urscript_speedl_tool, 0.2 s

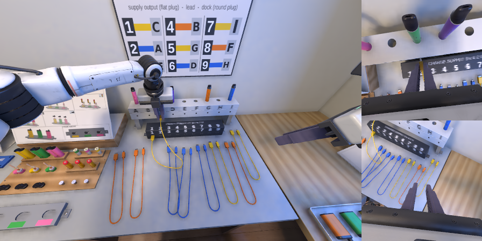R 308 277 226, -19 88 43, 92 0 40, 26. L -98 381 445, -2 97 25, 100 0 7, 11. Base. Head -4 42. Camera 498, 0 67 74, 100 0 0

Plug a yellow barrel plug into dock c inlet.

speedl(in_tool([0.000, 0.000, 0.000, 0.00, 0.00, 0.00]), a=5) # right
rq_move(203) # right
speedl(in_tool([0.046, 0.000, 0.013, 0.00, 0.00, 0.00]), a=5) # left
rq_move(255) # left
set_base([0.000, 0.000, 0.00])
set_head([0.00, 0.00])
